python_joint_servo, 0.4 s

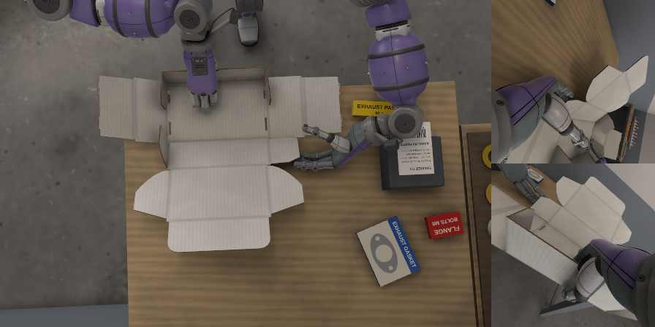R joints 72 25 -78 116 12 -92 79, 449 -2 816, 3 0 -100, 100 1 3, 46, tips 15 15 124, 21 75 125, 4 78 125, -12 78 122. L joints 82 31 -50 27 124 -79 32, 604 202 872, -19 -98 3, -60 14 79, 90, tips 15 6 125, 21 -99 126, 4 -99 125, -12 -99 122. Torso joints 422. Base. Camera 759 74 2057, -10 0 -99, 4 100 -1
right.servo_j([1.264, 0.444, -1.356, 2.020, 0.210, -1.601, 1.375])
right.gripper.move(0.046)
right.move_thumb(0.015, 0.015, 0.124)
right.move_index(0.021, 0.075, 0.125)
right.move_middle(0.004, 0.078, 0.125)
right.move_ring(-0.012, 0.078, 0.122)
left.servo_j([1.426, 0.547, -0.865, 0.467, 2.164, -1.383, 0.559])
left.gripper.move(0.090)
left.move_thumb(0.015, 0.006, 0.125)
left.move_index(0.021, -0.099, 0.126)
left.move_middle(0.004, -0.099, 0.125)
left.move_ring(-0.012, -0.099, 0.122)
torso.move(0.422)
base.move(0.000, 0.000, 0.000)

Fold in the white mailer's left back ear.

right.servo_j([1.256, 0.447, -1.356, 1.997, 0.233, -1.583, 1.368])
right.gripper.move(0.050)
right.move_thumb(0.015, 0.016, 0.125)
right.move_index(0.021, 0.078, 0.126)
right.move_middle(0.004, 0.086, 0.128)
left.servo_j([1.285, 0.779, -0.912, 1.051, 2.182, -1.114, 0.830])
left.move_index(0.021, -0.100, 0.126)
left.move_middle(0.004, -0.100, 0.125)
left.move_ring(-0.012, -0.100, 0.122)
